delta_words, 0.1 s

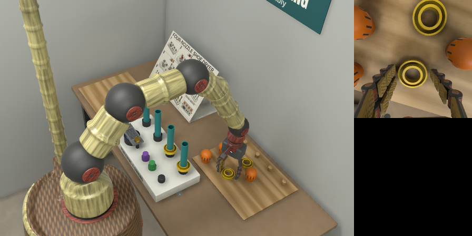R 279 1359 1112, -1 100 0, 80 1 -60, 68. Base. Camera 2144, 3 69 73, 100 -4 0

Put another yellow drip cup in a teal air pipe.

R down 1 away 1 close 14 B500500500
